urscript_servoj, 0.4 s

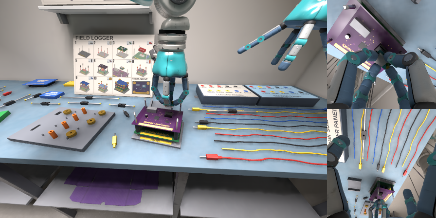R joints 80 71 -74 99 -77 82 80, 469 -302 205, -1 13 -99, -81 58 9, 116, tips 0 -65 123, 95 0 110, 0 65 123, -96 0 108. L joints 93 19 -89 82 -85 75 66, 432 -15 112, 1 1 -100, 97 -25 0, 12, tips 0 14 123, 17 0 123, 0 -11 122, -18 0 123. Torso joints 505. Base. Head 0 34. Camera 165 0 267, 82 0 -57, 0 -100 0
servoj([1.3980, 1.2456, -1.2845, 1.7342, -1.3364, 1.4303, 1.3997]) # right
rq_move(20) # right
set_thumb([0.000, -0.065, 0.123]) # right
set_index([0.095, 0.000, 0.110]) # right
set_middle([0.000, 0.065, 0.123]) # right
set_ring([-0.096, 0.000, 0.108]) # right
servoj([1.6313, 0.3302, -1.5608, 1.4340, -1.4803, 1.3029, 1.1495]) # left
rq_move(232) # left
set_thumb([0.000, 0.014, 0.123]) # left
set_index([0.017, 0.000, 0.123]) # left
set_middle([0.000, -0.011, 0.122]) # left
set_ring([-0.018, 0.000, 0.123]) # left
set_torso([0.505])
set_base([0.000, 0.000, 0.0000])
set_head([0.0021, 0.6000])

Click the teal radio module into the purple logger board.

rq_move(21) # right
set_index([0.097, 0.000, 0.108]) # right
set_ring([-0.096, 0.000, 0.109]) # right
servoj([1.6217, 0.3299, -1.5628, 1.4309, -1.4852, 1.2911, 1.1488]) # left
rq_move(255) # left
set_thumb([0.000, 0.005, 0.119]) # left
set_index([0.004, 0.002, 0.117]) # left
set_middle([0.000, 0.000, 0.116]) # left
set_ring([-0.005, 0.002, 0.117]) # left
set_base([0.000, 0.000, -0.0006])
